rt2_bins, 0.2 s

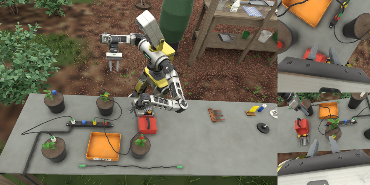R 434 41 371, 30 56 -77, 91 -41 6, 36. L 458 353 204, 29 -20 -94, -23 -96 14, 36. Base. Camera 876 926 1295, -40 -51 -76, -84 53 9

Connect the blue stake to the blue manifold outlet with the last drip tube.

0 128 128 128 128 128 128 172 121 156 125 138 137 116 171 128 128 128
